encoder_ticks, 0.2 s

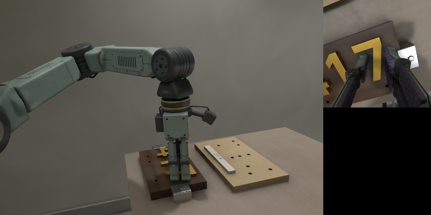R joints -55 106 85 121 74 86 -39, 630 -50 40, 0 0 -100, -45 -89 0, 27. Torso joints 562. Camera 452 -486 320, 30 92 -26, 94 -33 -8
1417,3252,3016,3426,2891,3023,1602,27,562

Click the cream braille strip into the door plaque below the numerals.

1417,3253,3014,3425,2888,3025,1603,27,562
